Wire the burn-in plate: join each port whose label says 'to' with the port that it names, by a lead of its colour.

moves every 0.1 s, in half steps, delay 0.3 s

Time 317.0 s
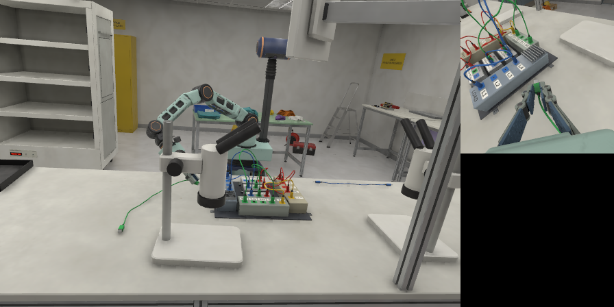C518 R470624549568567470460499408015e466545638

R556408506514484541500
R562412503512484541500
R572418499510484540500
R580424495510482542500
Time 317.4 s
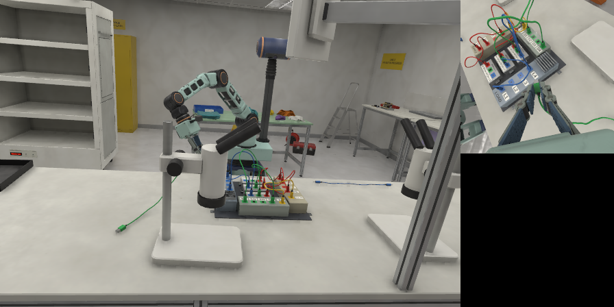C518 R481603552549586484471499404015e485525638

R589438490508482542500
R597454482506484542500
R601476474506484542500
R602498466504484542500
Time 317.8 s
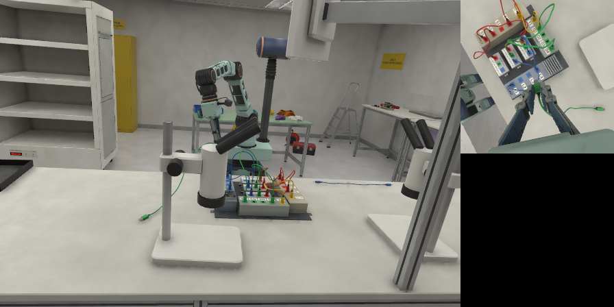C518 R496585552521598496483499402015e504516639

R598522456502484544500
R588538452500484544500
R572558447500486544500
R552574444498488542500
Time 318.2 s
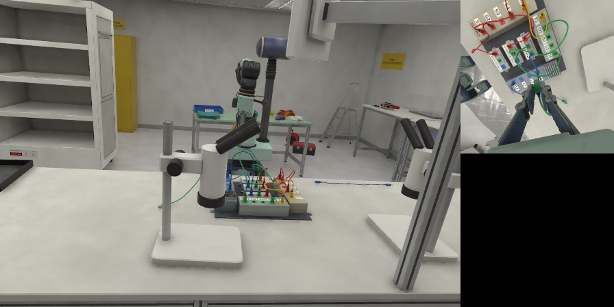C518 R517579547489599500495500400015e521515633

R536588444496490540500
R524596445497492534500
R516604451497496526500
R510608458497498516500
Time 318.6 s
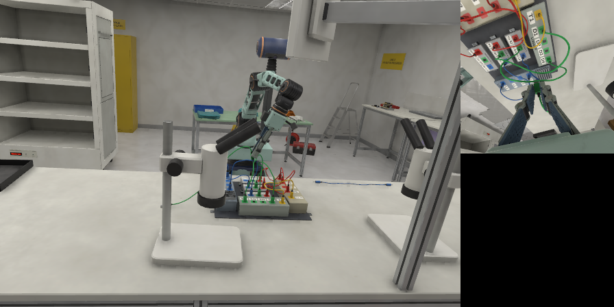C518 R531587537461592499504500400015e539527620

R505602472
R501584488
R500548498
R500516500500500500500
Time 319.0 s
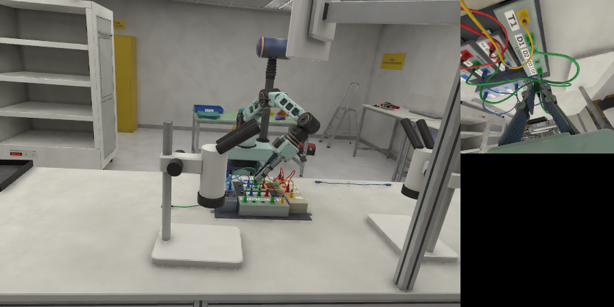C518 R537609526441581496507500400015e550545609

hold
R500500502
hold
hold
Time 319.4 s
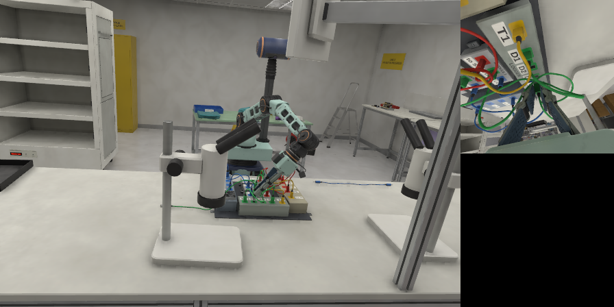C518 R537623523440580495508500400015e551550607

hold
hold
hold
hold
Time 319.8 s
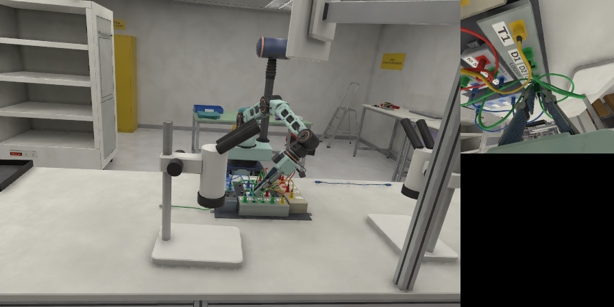C518 R537623523440580495508500400015e551550607

hold
hold
hold
hold
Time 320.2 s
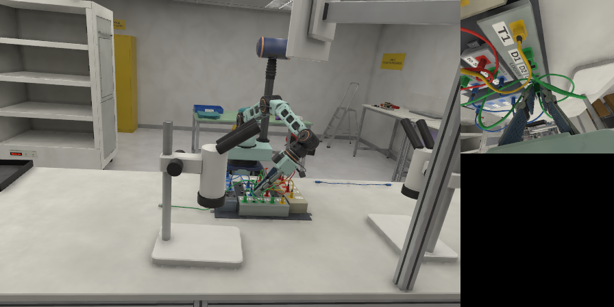C518 R537623523440580495508500400015e551550607

hold
hold
hold
hold
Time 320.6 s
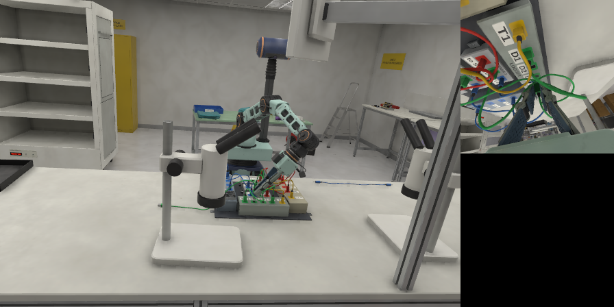C518 R537623523440580495508500400015e551550607

hold
hold
R502504498500498500500
R502508494
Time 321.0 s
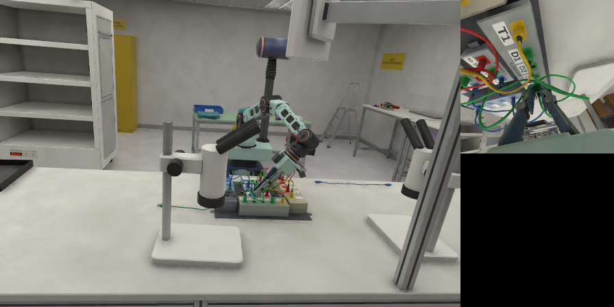C518 R537623523440580495508500400015e551550607

R502510494
R502510496
R502510500
R500510500
R500510500
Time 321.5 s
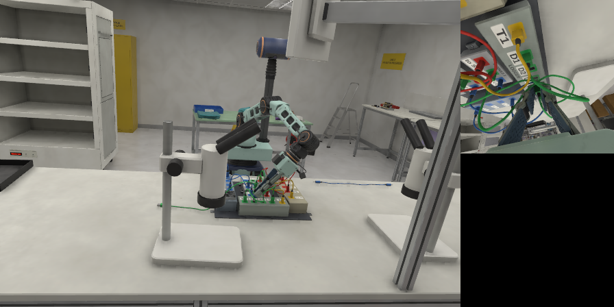C518 R537624522440580495509500400015e552551606

R500510500
R498514500
R498516500
R498516500
